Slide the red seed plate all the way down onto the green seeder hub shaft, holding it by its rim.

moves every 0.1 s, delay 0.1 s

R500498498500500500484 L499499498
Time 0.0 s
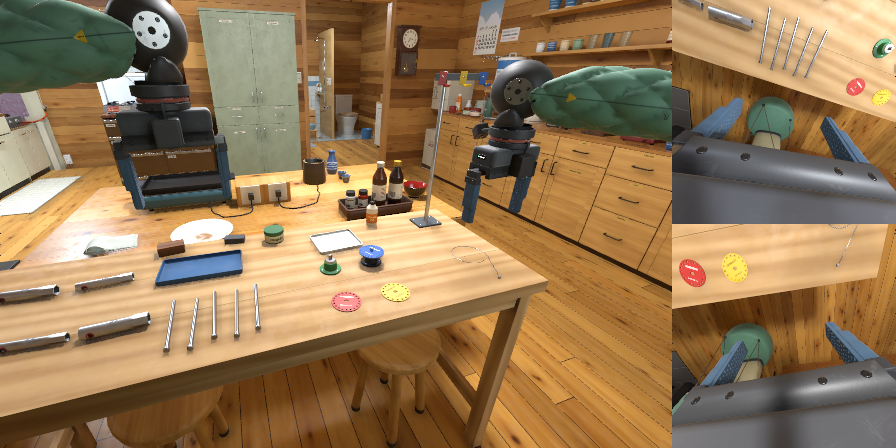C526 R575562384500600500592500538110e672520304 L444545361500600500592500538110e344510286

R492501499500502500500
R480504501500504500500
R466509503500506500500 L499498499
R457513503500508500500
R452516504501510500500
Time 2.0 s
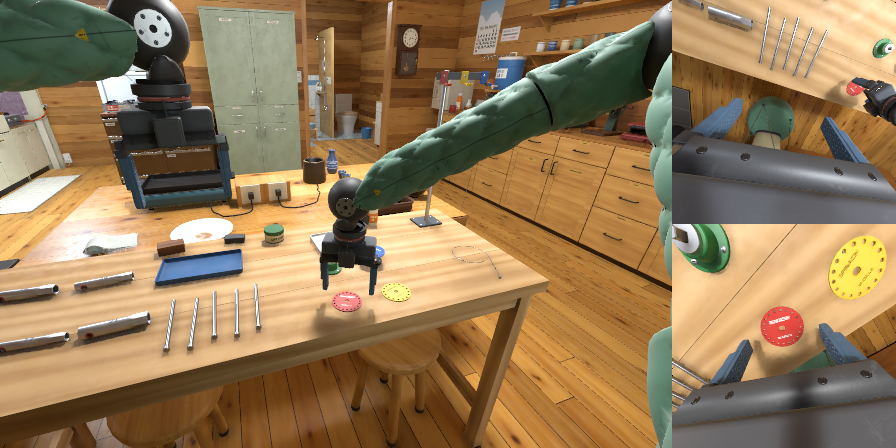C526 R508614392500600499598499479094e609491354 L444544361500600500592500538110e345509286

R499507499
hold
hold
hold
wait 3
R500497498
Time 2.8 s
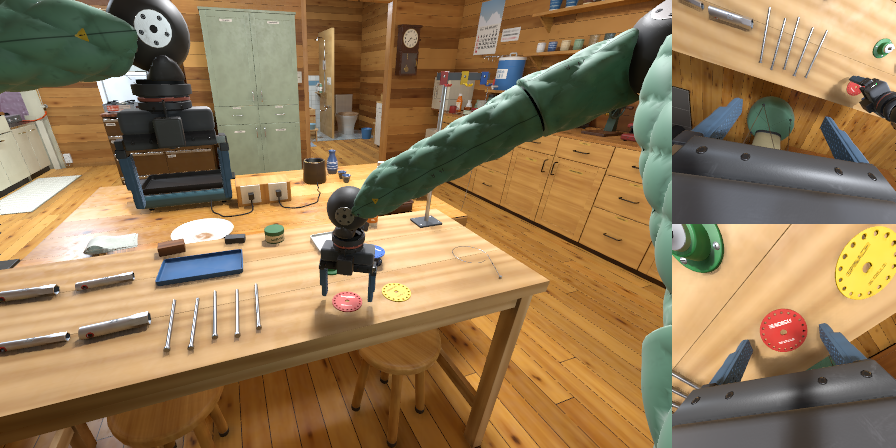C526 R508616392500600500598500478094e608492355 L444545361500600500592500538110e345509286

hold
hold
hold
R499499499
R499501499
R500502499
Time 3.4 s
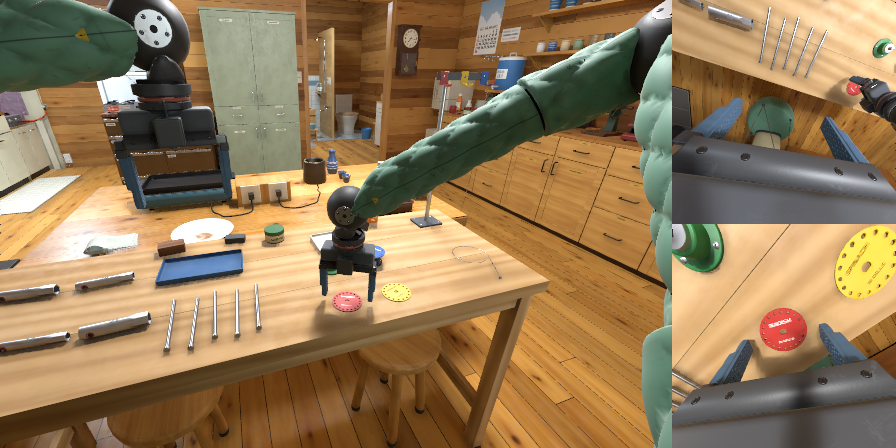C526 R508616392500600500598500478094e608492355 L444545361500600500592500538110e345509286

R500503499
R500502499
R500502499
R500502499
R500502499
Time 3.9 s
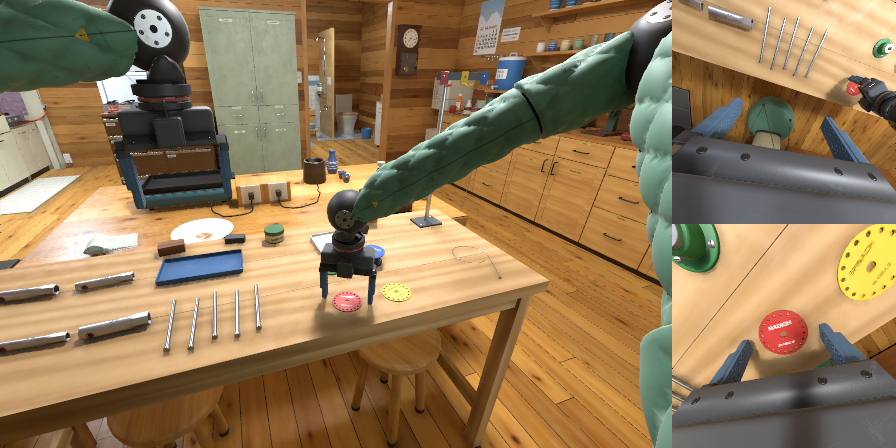C526 R508618392500600500598500478094e607492356 L444545361500600500592500538110e345509286

R499502499
R499502499
R500502499
R500502499
R500502499
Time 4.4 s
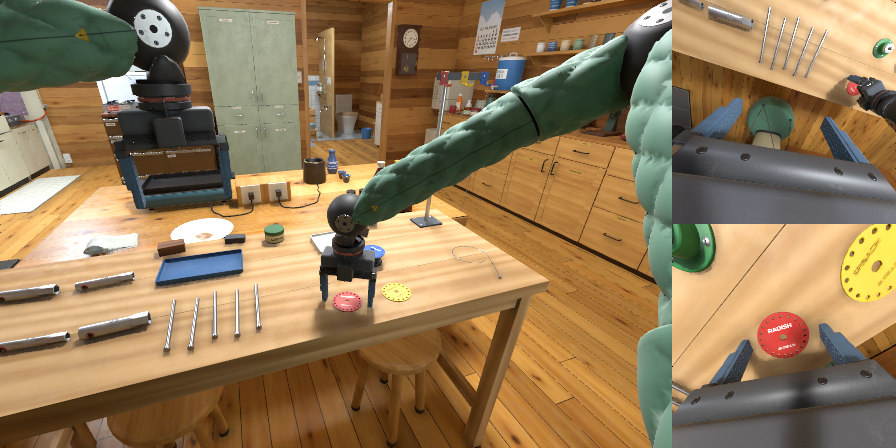C526 R508620392500600500598499478094e607493357 L444545361500600500592500538110e345509286

R500498499
hold
hold
hold
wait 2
R499499499
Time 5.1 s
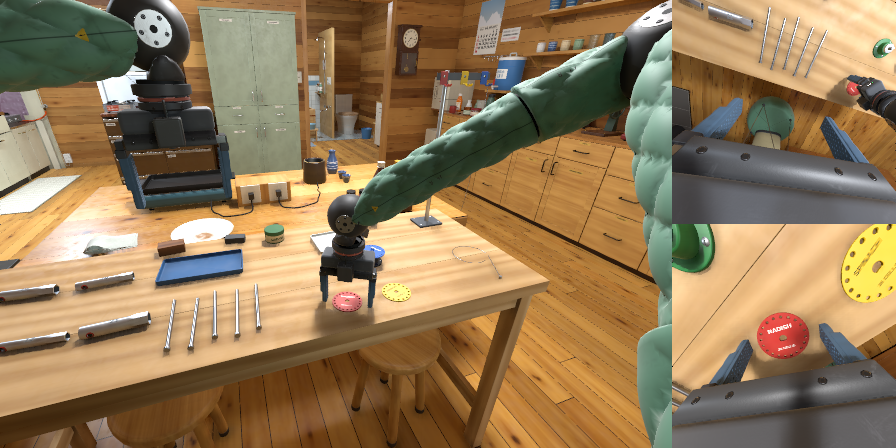C526 R508620392500600500598500478094e607493357 L444544361500600500592500538110e345509286

hold
R499500499
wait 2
R500500499500500500460
R500500499500500500460
R500500499500500500460
R500500499500500499460
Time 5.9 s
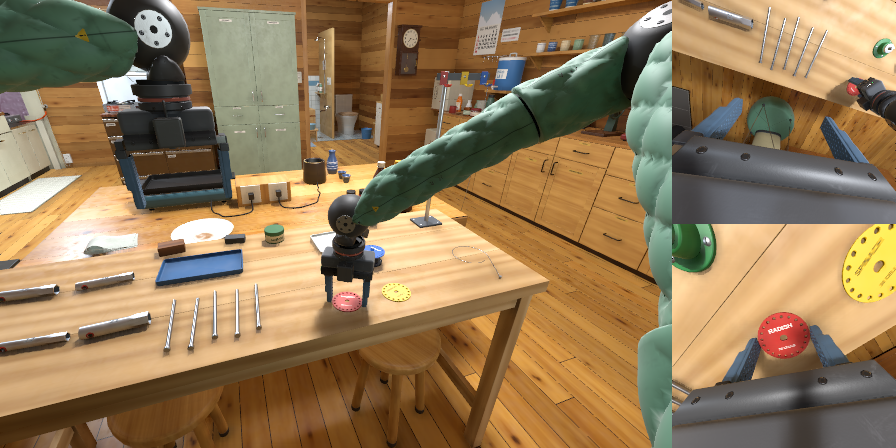C526 R508620393499600500598501478069e607493357 L444545361500600500592500538110e345510286

R500500499500500499490
R500500498500500500490
R500497499500500500490
R500490499
R499480500500497500500
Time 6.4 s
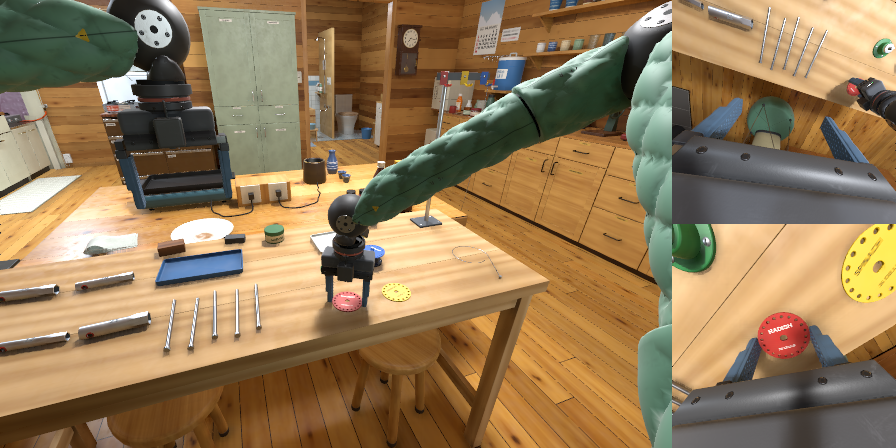C526 R508619392500600500598500479069e607493356 L444545361500600500592500538110e345509286

R498471503500492500500
R497468509500486499500
R495470517500481499500
R493476523500478500500
R492482528500477500500
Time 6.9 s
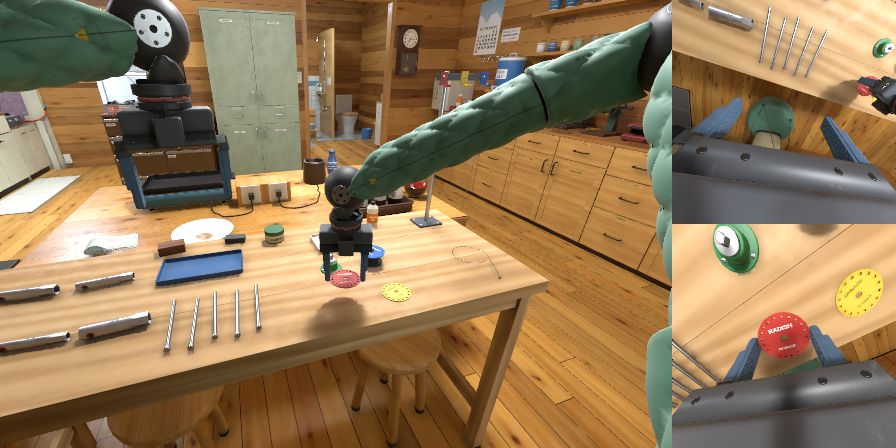C526 R506605400500600500600500506069e610492355 L444544361500600500592500538110e345510286

R491487530500477500500
R490490531501477500500
R490493531501478500500
R490496532501478500500
R490499531500477500500
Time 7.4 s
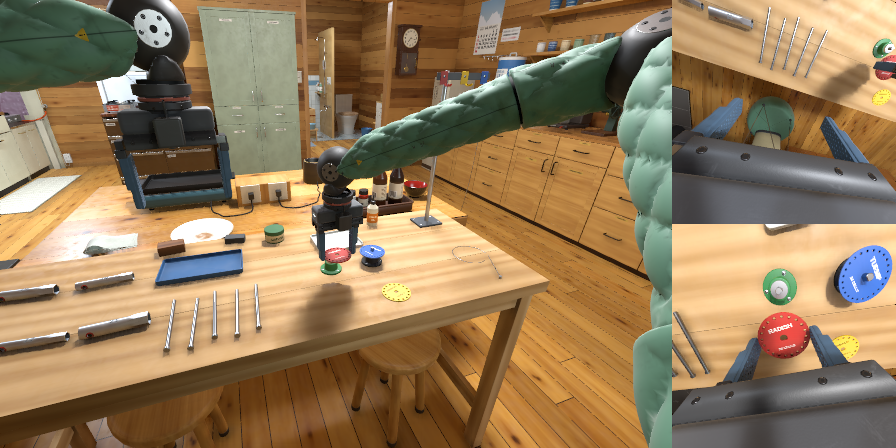C526 R502601415500600500591500542069e606496359 L444545361500600500592500538110e345509286

R492504527500477500500
R494508520501479500500
R496511511501483500500
R498509503501489500500
R499506499500495500500
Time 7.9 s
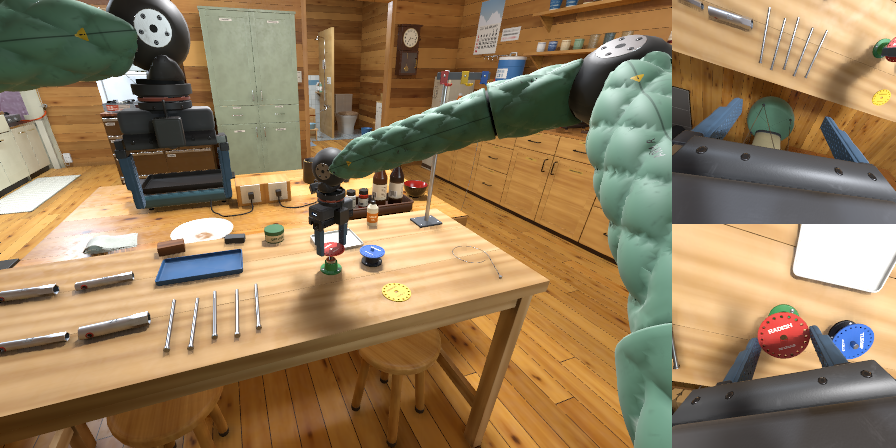C526 R499605426500600500570500572069e601502365 L444545361500600500592500538110e345509285

R500503499
hold
hold
hold
hold
R499500499
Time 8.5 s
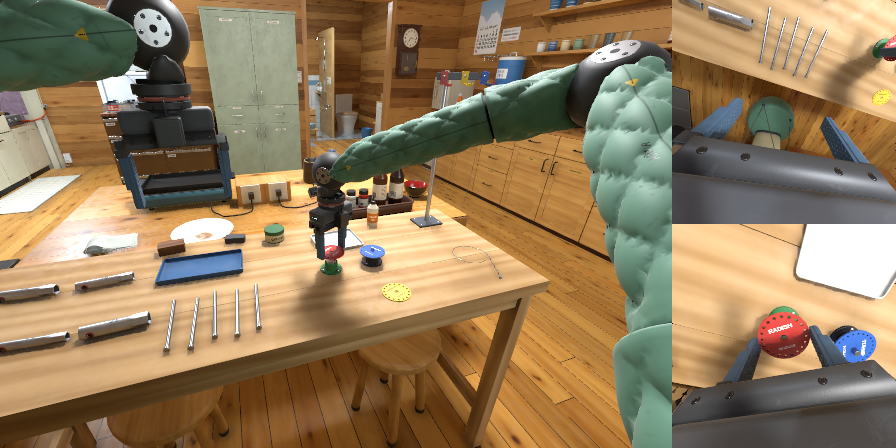C526 R499607426500600500568500573069e601504366 L444544361500600500592500538110e345509285

R499502499
R500502499
R500501499
R500501498
R500501498e496509506
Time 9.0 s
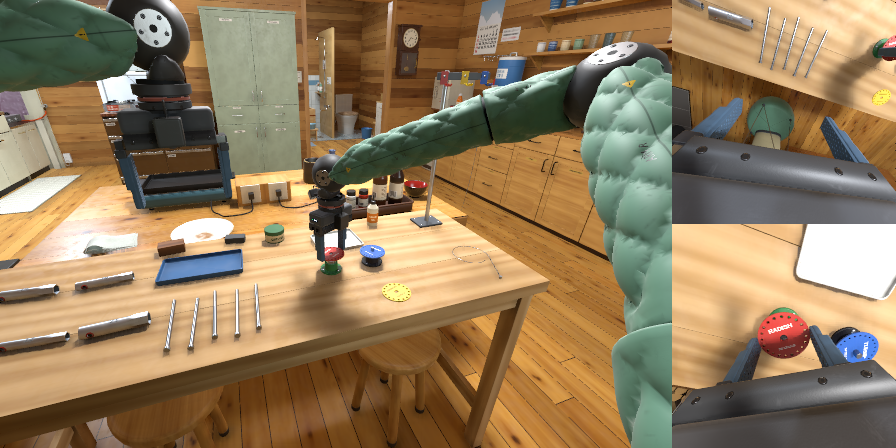C526 R499609426500600500568500573069e600504366 L444545361500600500592500538110e345509285

R500502499
R500503499
R500504499
R500504499
R500503499
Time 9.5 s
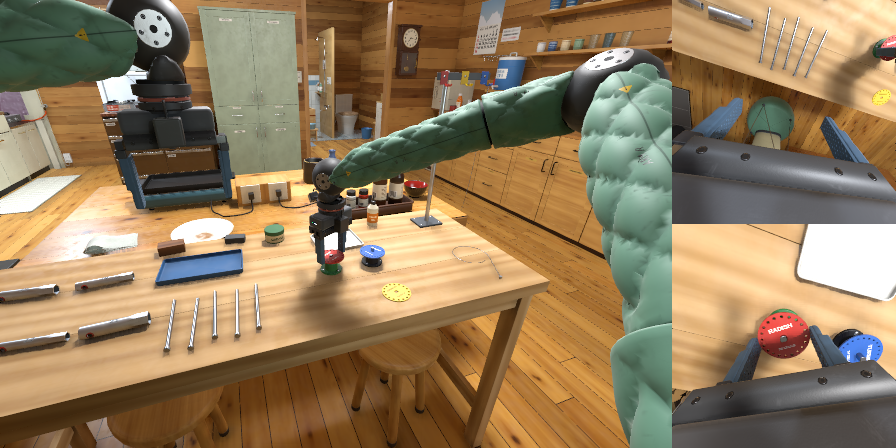C526 R499611426500600500568500573069e600506367 L444545361500600500592500538110e345509285

R500502499
R500501498
R500501499
hold
hold
R500498499
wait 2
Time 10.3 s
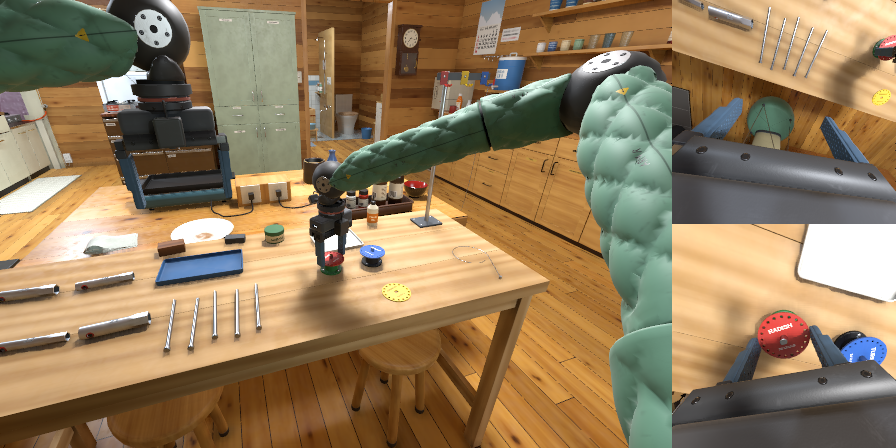C526 R499612426500600500568500573069e600507367 L444545361500600500592500538110e345509286

hold
R500498499500500500520
hold
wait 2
R499494498
R499485498501500500500
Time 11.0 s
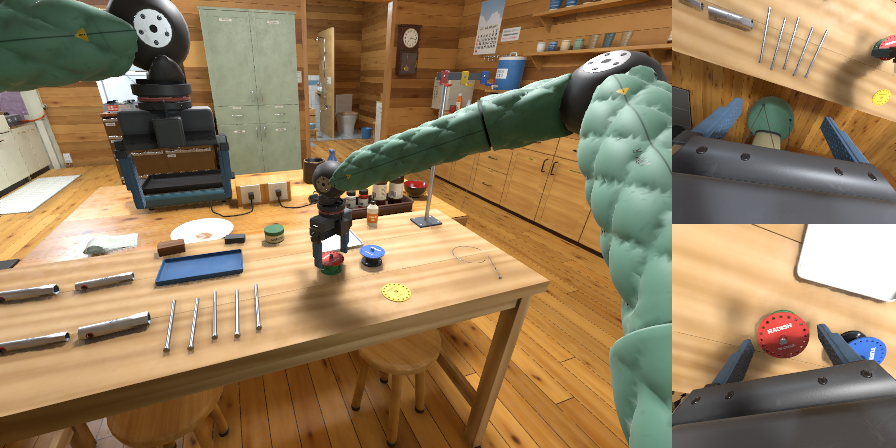C526 R499612426500600499568500573089e600507367 L444545361500600500592500538110e345509285

R500473497
R501461495
R502455493
R503455491
R504460489
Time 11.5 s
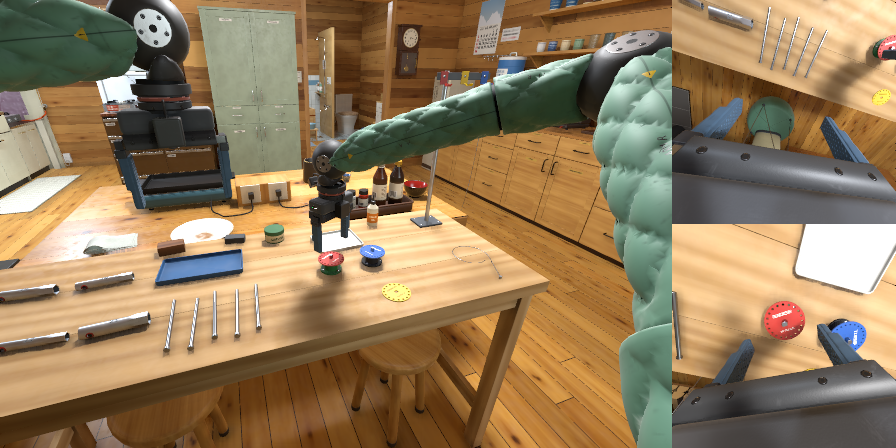C526 R499597425500600500568500573089e603500363 L444545361500600500592500538110e345509285

R505469488e505495495
R504479490
R502488494
hold
hold
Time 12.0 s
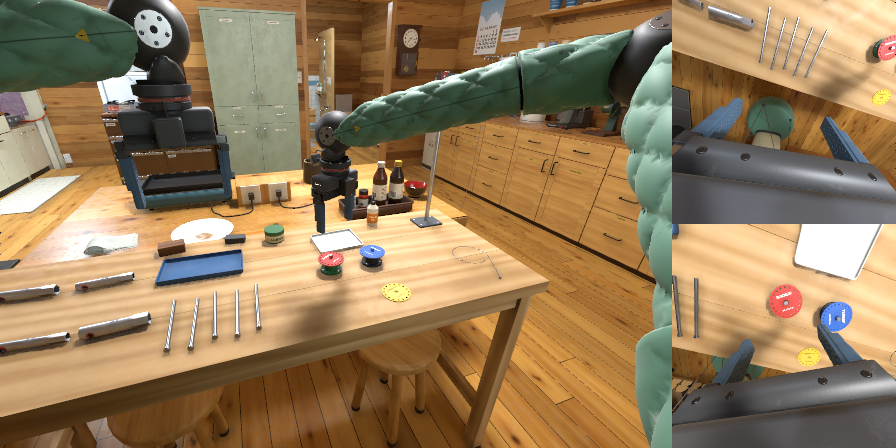C526 R501584420500600500568500573089e608496358 L444545361500600500592500538110e345510286

hold
hold
hold
hold
hold
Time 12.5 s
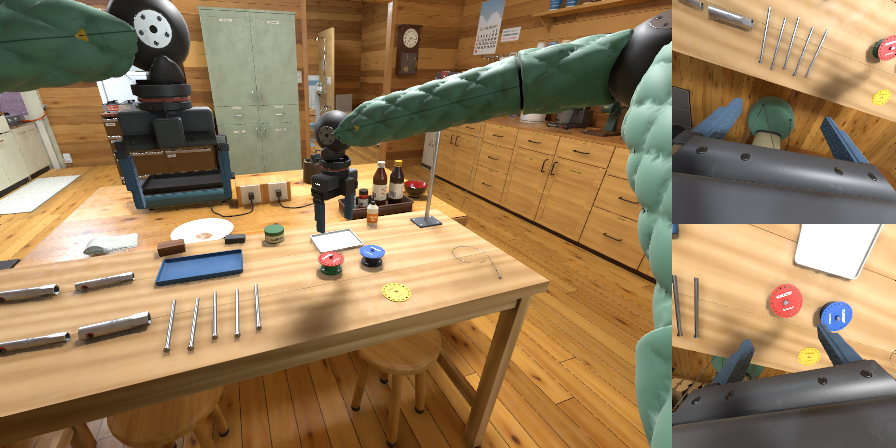C526 R501584420500600500568500573089e608496358 L444545361500600500592500538110e345509286

hold
hold
hold
hold
hold
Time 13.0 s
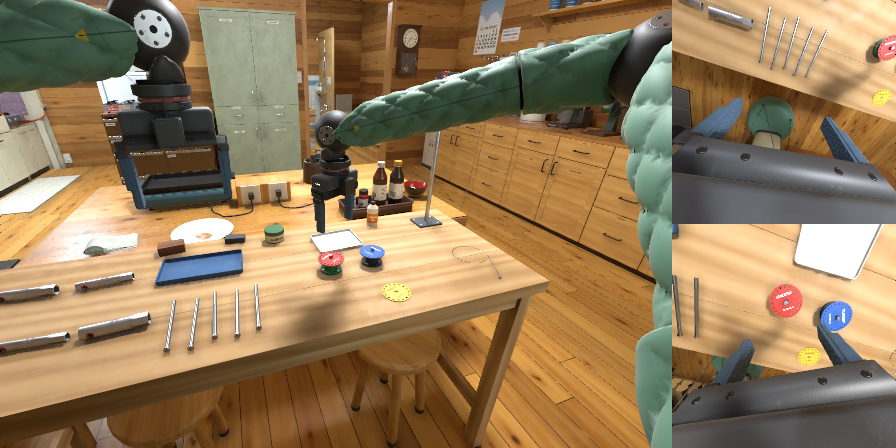C526 R501584420500600500568500573089e608496358 L444545361500600500592500538110e345509286

done
